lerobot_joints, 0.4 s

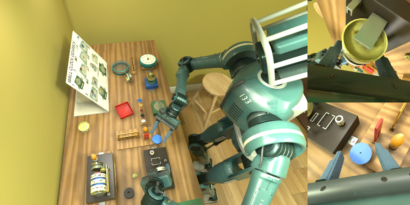R joints 52 28 -77 117 -147 58 34, 425 55 43, 44 59 -68, 80 -60 0, 66. L joints 32 55 -30 96 -72 87 137, 418 231 68, -13 -72 -68, 90 21 -39, 67. Torso joints 394. Base. Camera 450 525 912, 1 -62 -79, -100 -4 2
{"right_j1.pos": 52.2, "right_j2.pos": 28.5, "right_j3.pos": -76.7, "right_j4.pos": 117.0, "right_j5.pos": -146.8, "right_j6.pos": 57.9, "right_j7.pos": 34.1, "right_grip.pos": 60, "left_j1.pos": 32.1, "left_j2.pos": 55.3, "left_j3.pos": -30.2, "left_j4.pos": 96.3, "left_j5.pos": -72.5, "left_j6.pos": 87.4, "left_j7.pos": 137.3, "left_grip.pos": 61, "t1.pos": 393.5, "forward.pos": 0.0, "left.pos": 0.0, "turn_left.pos": 0.0}

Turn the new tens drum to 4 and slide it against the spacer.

{"right_j1.pos": 52.1, "right_j2.pos": 28.5, "right_j3.pos": -76.7, "right_j4.pos": 116.9, "right_j5.pos": -147.0, "right_j6.pos": 57.8, "right_j7.pos": 34.1, "right_grip.pos": 60, "left_j1.pos": 15.7, "left_j2.pos": 64.9, "left_j3.pos": -20.8, "left_j4.pos": 115.3, "left_j5.pos": -85.1, "left_j6.pos": 64.0, "left_j7.pos": 127.7, "left_grip.pos": 61, "t1.pos": 394.6, "forward.pos": 0.0, "left.pos": 0.0, "turn_left.pos": 0.0}
